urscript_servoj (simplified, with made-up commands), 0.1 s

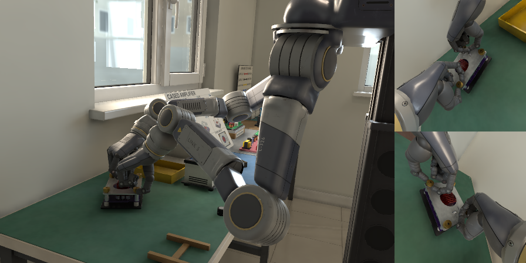R joints 2 59 -71 55 75 -47 -30, 554 128 37, 3 11 -99, 35 93 11, 0, tips 16 42 103, 20 51 105, 7 45 63, -10 43 56, -22 42 51. L joints 71 29 -90 112 12 -78 32, 457 198 42, 0 0 -100, -100 -5 0, 3, tips 7 -34 107, 29 -59 108, 7 -44 71, -10 -41 63, -21 -40 57. Torso joints 538. Base. Camera 6 882 386, 38 -90 -21, -92 -40 5
right: servoj([0.0415, 1.0360, -1.2342, 0.9544, 1.3074, -0.8216, -0.5185])
right: rq_move(255)
right: set_thumb([0.016, 0.042, 0.103])
right: set_index([0.020, 0.051, 0.105])
right: set_middle([0.007, 0.045, 0.063])
right: set_ring([-0.010, 0.043, 0.056])
right: set_little([-0.022, 0.042, 0.051])
left: servoj([1.2364, 0.5076, -1.5651, 1.9550, 0.2010, -1.3600, 0.5559])
left: rq_move(248)
left: set_thumb([0.007, -0.034, 0.107])
left: set_index([0.029, -0.059, 0.108])
left: set_middle([0.007, -0.044, 0.071])
left: set_ring([-0.010, -0.041, 0.063])
left: set_little([-0.021, -0.040, 0.057])
set_torso([0.538])
set_base([0.000, 0.000, 0.0000])

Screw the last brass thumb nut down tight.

right: servoj([0.0317, 1.0239, -1.2418, 0.9248, 1.3043, -0.8165, -0.5358])
right: set_thumb([0.018, 0.046, 0.103])
right: set_index([0.020, 0.045, 0.104])
right: set_little([-0.021, 0.042, 0.052])
left: servoj([1.2277, 0.5111, -1.5567, 1.9503, 0.2065, -1.3606, 0.5561])
left: rq_move(236)
left: set_thumb([0.016, -0.031, 0.106])
left: set_index([0.021, -0.063, 0.107])
left: set_middle([0.007, -0.044, 0.070])
left: set_ring([-0.010, -0.041, 0.062])
set_torso([0.537])
